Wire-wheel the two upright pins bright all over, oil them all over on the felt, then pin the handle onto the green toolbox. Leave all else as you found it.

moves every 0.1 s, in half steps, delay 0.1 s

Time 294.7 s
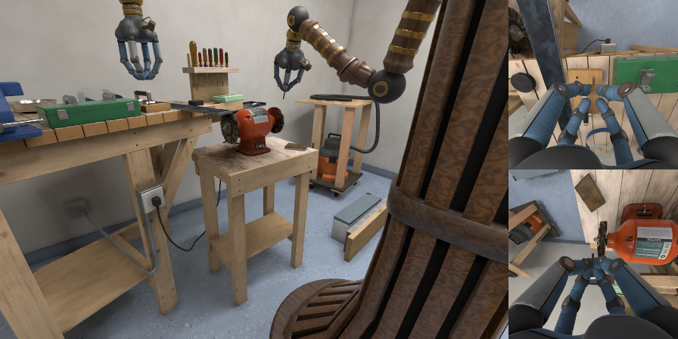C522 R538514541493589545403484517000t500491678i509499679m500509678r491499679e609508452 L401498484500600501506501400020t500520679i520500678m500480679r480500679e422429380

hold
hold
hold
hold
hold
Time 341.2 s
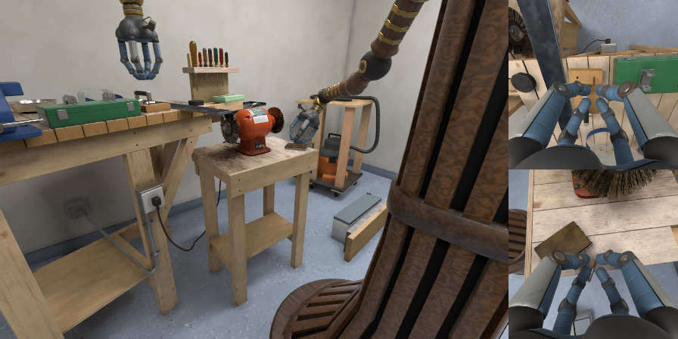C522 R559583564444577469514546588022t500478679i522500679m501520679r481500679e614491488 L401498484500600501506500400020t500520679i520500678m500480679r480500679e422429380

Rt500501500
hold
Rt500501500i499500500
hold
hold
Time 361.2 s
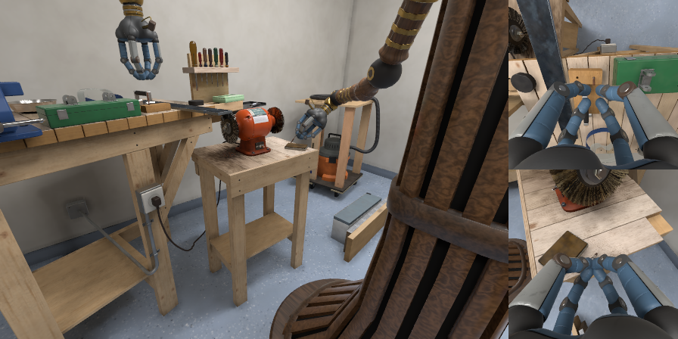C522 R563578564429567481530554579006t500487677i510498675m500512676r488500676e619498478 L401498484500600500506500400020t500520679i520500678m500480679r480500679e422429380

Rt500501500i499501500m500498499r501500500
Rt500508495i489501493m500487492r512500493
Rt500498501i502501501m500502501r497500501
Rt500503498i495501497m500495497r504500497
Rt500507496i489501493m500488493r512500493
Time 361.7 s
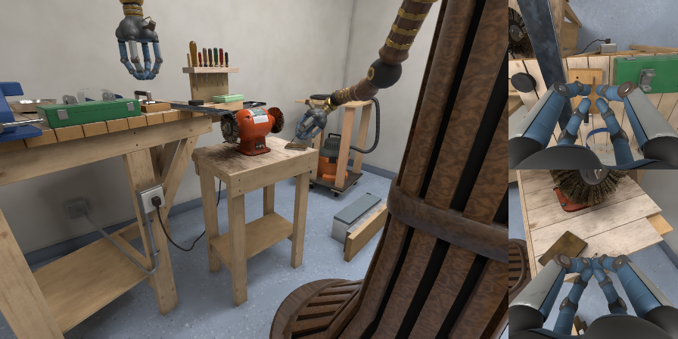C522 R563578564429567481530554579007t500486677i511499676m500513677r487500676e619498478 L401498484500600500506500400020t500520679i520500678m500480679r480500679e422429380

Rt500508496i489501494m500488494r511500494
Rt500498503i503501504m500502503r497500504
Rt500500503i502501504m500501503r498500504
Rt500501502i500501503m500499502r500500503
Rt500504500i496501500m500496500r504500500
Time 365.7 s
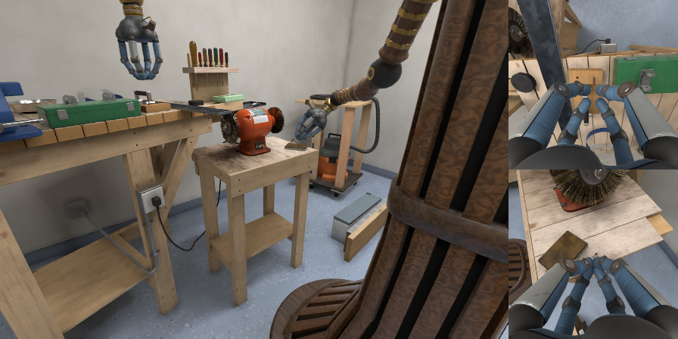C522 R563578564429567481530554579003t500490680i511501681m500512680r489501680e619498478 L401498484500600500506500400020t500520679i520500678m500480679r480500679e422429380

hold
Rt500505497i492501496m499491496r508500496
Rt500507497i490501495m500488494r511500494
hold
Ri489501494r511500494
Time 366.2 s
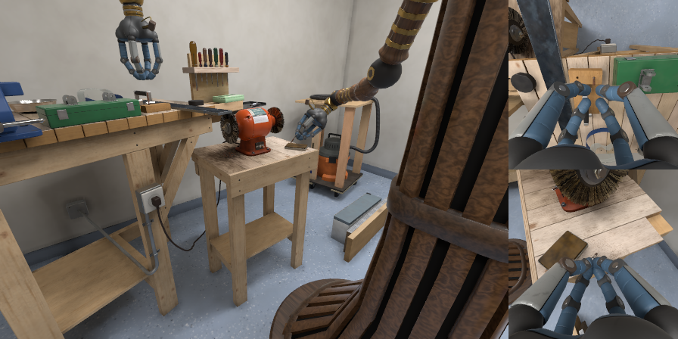C522 R563578564429567481530554579002t500490679i510500680m499512681r489501680e619498478 L401498484500600500506500400020t500520679i520500678m500480679r480500679e422429380

Rt500507496m500488494
Rt500507496
Ri489500494
Rt500508496i488500494r512499494
Ri488499494m501487493
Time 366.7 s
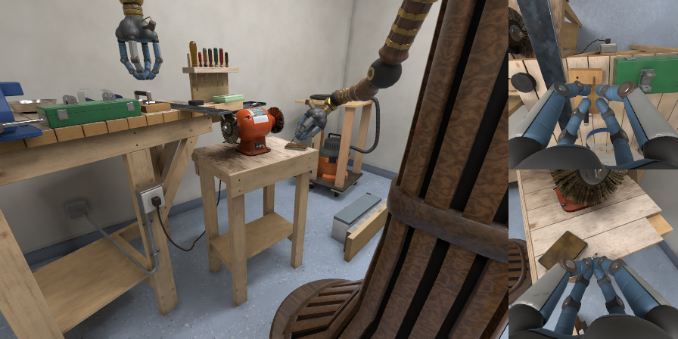C522 R563578564429567481530554579002t500490680i510501680m500512681r489501680e619498478 L401498484500600500506500400020t500520679i520500678m500480679r480500679e422429380

hold
hold
Rt500507497i489499495m500489495r510499495
Rt500506497i491500495m500491495r508500496
Rm499491495
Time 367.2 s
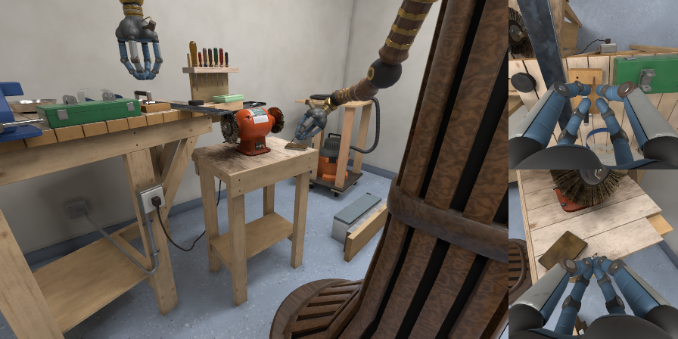C522 R563578564429567481530554579002t500490680i510501681m500512681r489500681e619498478 L401498484500600500506500400020t500520679i520500678m500480679r480500679e422429380

Rt500506496i492501495
Rm499491495r508500495
Rt500505496
Rt500507496i489501494m500488494r511500494
hold
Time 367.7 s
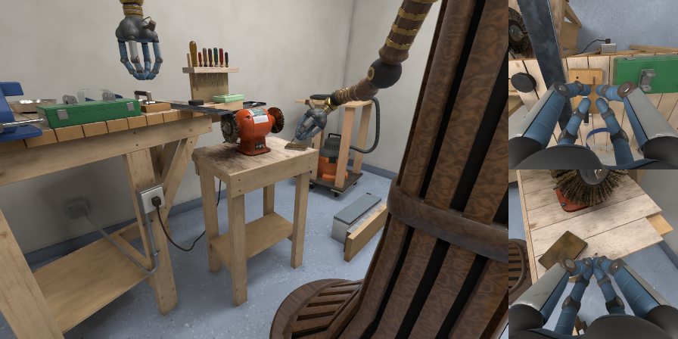C522 R563578564429567481530554579002t500490679i509500680m499512681r489501680e619498478 L401498484500600500506500400020t500520679i520500678m500480679r480500679e422429380

hold
hold
Rt500508496
Ri488499494r512499494
Rm500487493
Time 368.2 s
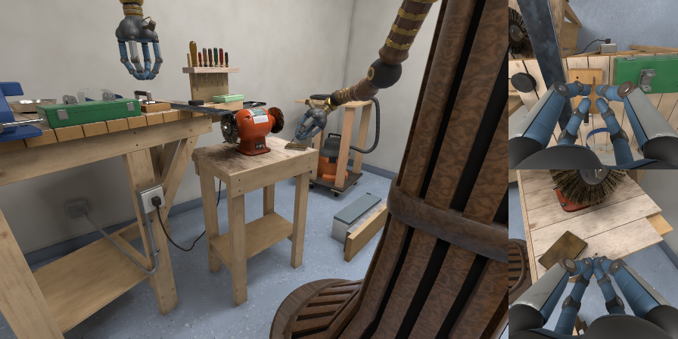C522 R563578564429567481530554579002t500490680i510501681m500512681r489501680e619498478 L401498484500600500506500400020t500520679i520500678m500480679r480500679e422429380

hold
hold
Rt500507496i490501494m501489494r510500494
Rt500505497i492501495m501492495r508500495
Ri492501495
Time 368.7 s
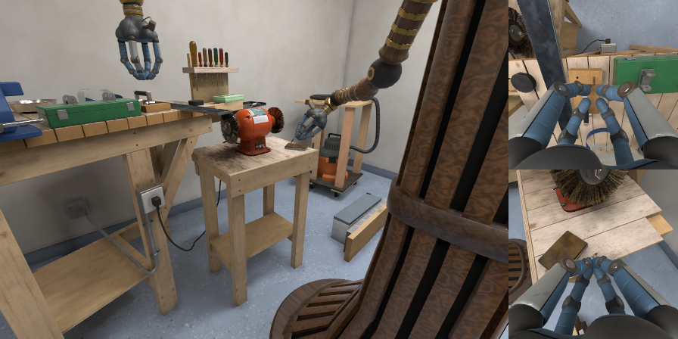C522 R563578564429567481530554579002t500490680i510500681m500511681r489500680e619498478 L401498484500600500506500400020t500520679i520500678m500480679r480500679e422429380

Rt500505497i492501495m500492495r508500496
hold
Ri492501496r507500496
hold
Rt500504497m499492496r507501496
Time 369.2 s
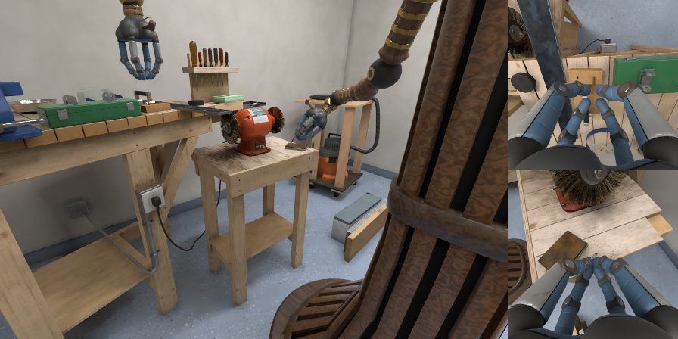C522 R563578564429567481530554579003t500490680i511501681m500512680r489501680e619498478 L401498484500600500506500400020t500520679i520500678m500480679r480500679e422429380

Ri493501496
Ri493502496
hold
hold
hold
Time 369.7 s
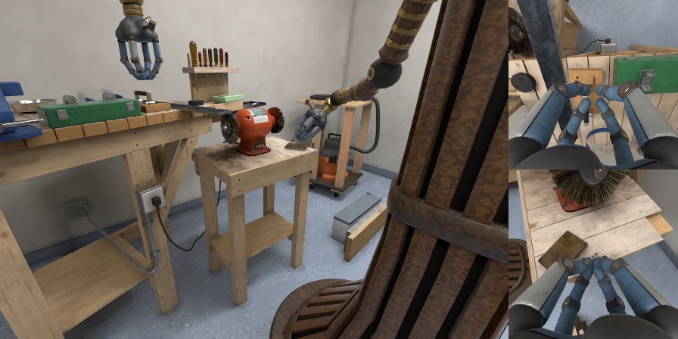C522 R563578564429567481530554579003t500490679i511501680m500512681r489501680e619498478 L401498484500600500506500400020t500520679i520500678m500480679r480500679e422429380

Rr507500496
Rt500504498
Ri494501496
Rr506500496
Rm499493495
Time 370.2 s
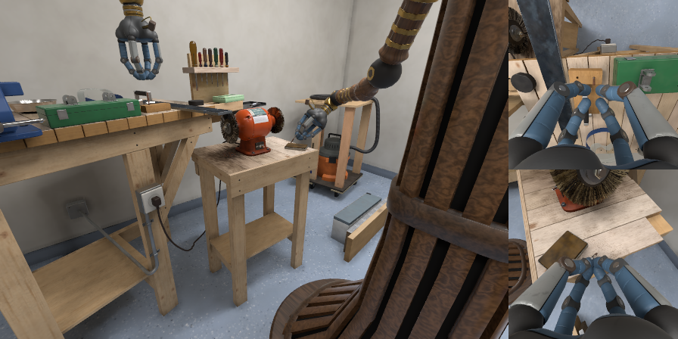C522 R563578564429567481530554579003t500490679i511501680m500512681r489501680e619498478 L401498484500600500506500400020t500520679i520500678m500480679r480500679e422429380

Rt500503498
Rm499493496
hold
Rt500503498
Rr506500497
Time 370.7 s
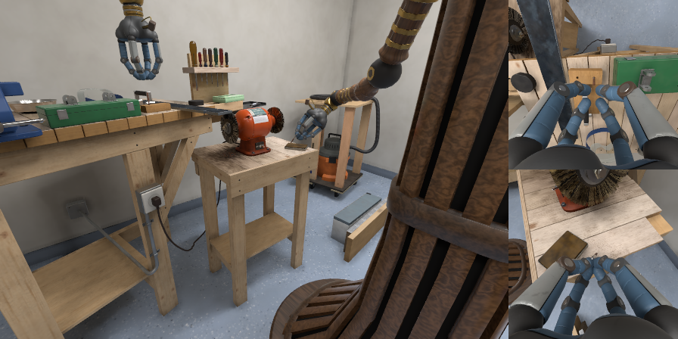C522 R563578564429567481530554579003t500490679i511501680m499512680r488501679e619498478 L401498484500600500506500400020t500520679i520500678m500480679r480500679e422429380

Rm499493496
hold
Ri494501497
hold
hold
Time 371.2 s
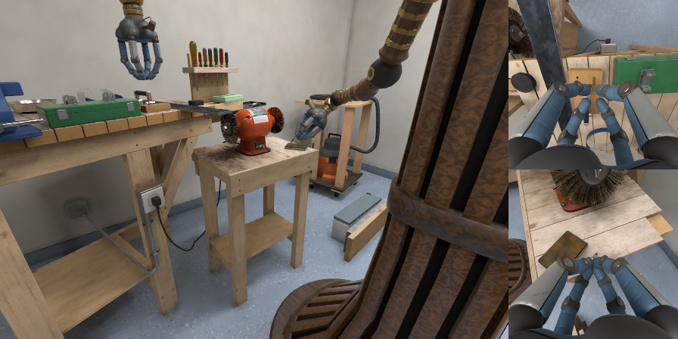C522 R563578564429567481530554579003t500489679i511501680m499512680r488501680e619498478 L401498484500600500506500400020t500520679i520500678m500480679r480500679e422429380

hold
Rt500503498m499494497
hold
Ri495500497
Rm500494496
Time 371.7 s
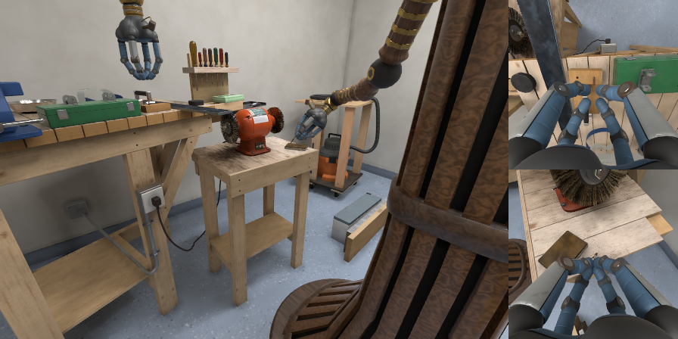C522 R563578564429567481530554579003t500490678i510501680m499512680r488501680e619498478 L401498484500600500506500400020t500520679i520500678m500480679r480500679e422429380

Rt500505497i491501495m500490494r510499495
Rt500501500i499501500m500496499r504500499
R501500498i499501500
R503502497t500502500i498501500
R505504497t500504500m500495499r505500499
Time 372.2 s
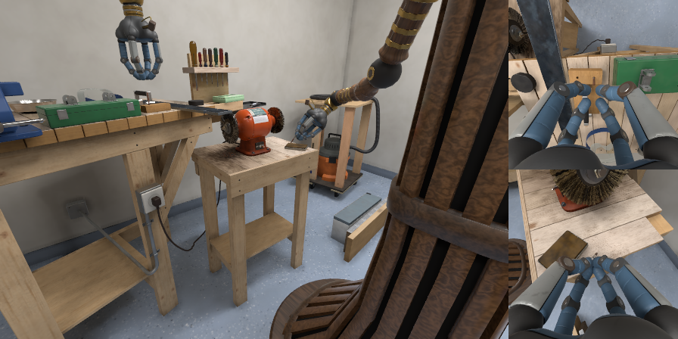C522 R563578564429567481530554579004t500489679i511500680m499512680r488500680e619498478 L401498484500600500506500400020t500520679i520500678m500480679r480500679e422429380

R507506498t500501499i497500498m500496497r504500497
R506506500t500504497i491500495m500490495r510500495
R506508500t500506496i489500494m500487493r513500493
R506508502
R506506502t500507497i489500495r512500494
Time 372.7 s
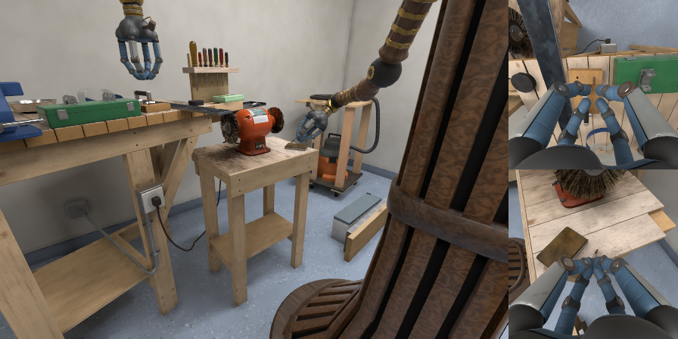C522 R565581565428567481530554579002t500489679i510500680m500511680r489500680e619497479 L401498484500600501506500400020t500520679i520500678m500480679r480500679e422429380

R506506502i488500494m500488494
R506506502
R504504501
R502502501
hold
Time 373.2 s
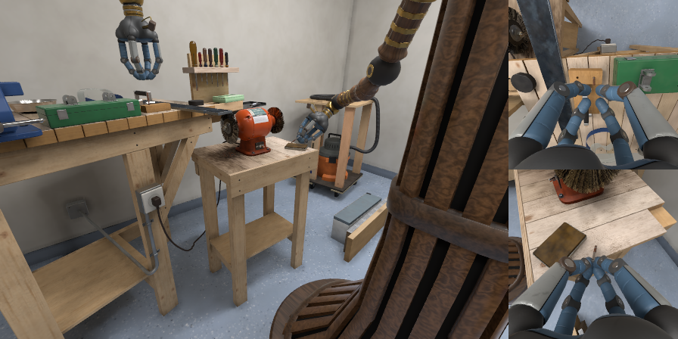C522 R566583566428567481530554579002t500489680i510500680m500511681r489500680e620496482 L401498484500600500506500400020t500520679i520500678m500480679r480500679e422429380

hold
hold
hold
hold
hold
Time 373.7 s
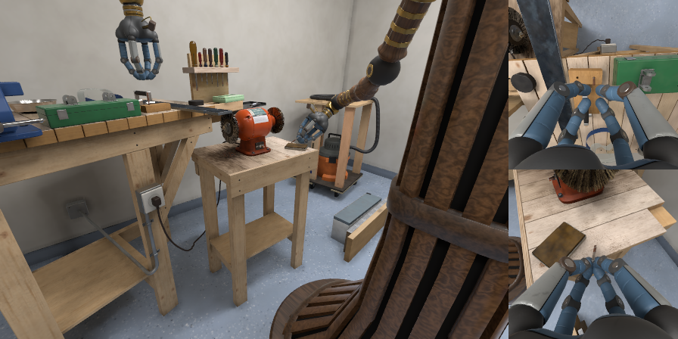C522 R566583566429567481530554579002t500489680i510500680m500511681r489500680e620496482 L401498484500600500506500400020t500520679i520500678m500480679r480500679e422429380

hold
hold
hold
hold
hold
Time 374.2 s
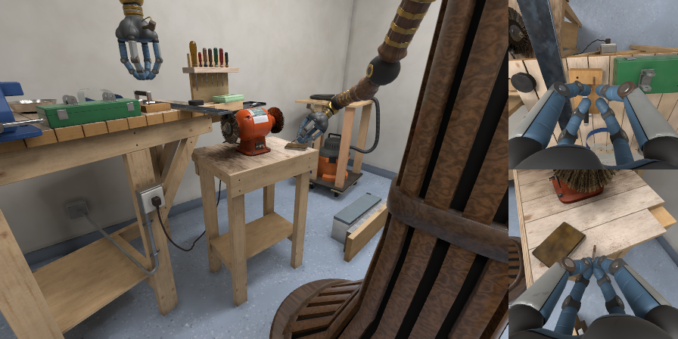C522 R566583566429567481530554579002t500489680i510500680m500511681r489500680e620496482 L401498484500600500506500400020t500520679i520500678m500480679r480500679e422429380

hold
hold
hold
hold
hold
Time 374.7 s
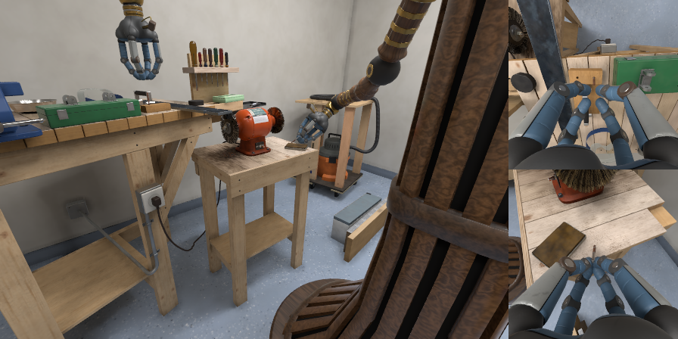C522 R566583566429567481530554579002t500489680i510500680m500511681r489500680e620496482 L401498484500600500506500400020t500520679i520500678m500480679r480500679e422429380

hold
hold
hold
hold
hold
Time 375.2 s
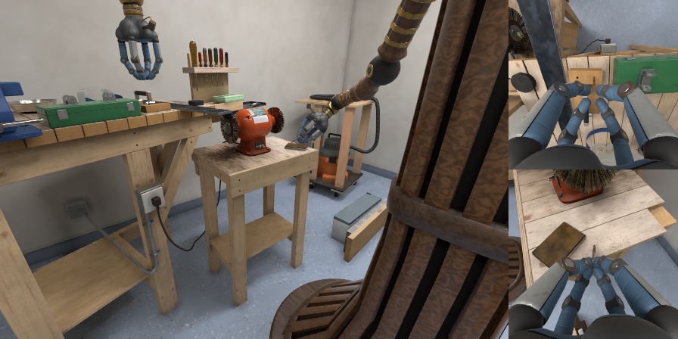C522 R566583566429567481530554579002t500489680i510500680m500511681r489500680e620496482 L401498484500600500506500400020t500520679i520500678m500480679r480500679e422429380

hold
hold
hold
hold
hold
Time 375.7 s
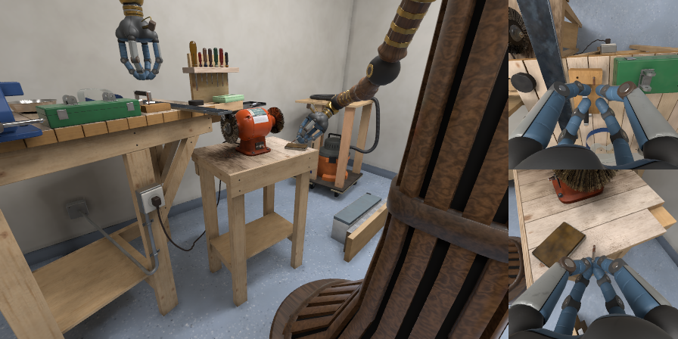C522 R566583566429567481530554579002t500489680i510500680m500511681r489500680e620496482 L401498484500600500506500400020t500520679i520500678m500480679r480500679e422429380

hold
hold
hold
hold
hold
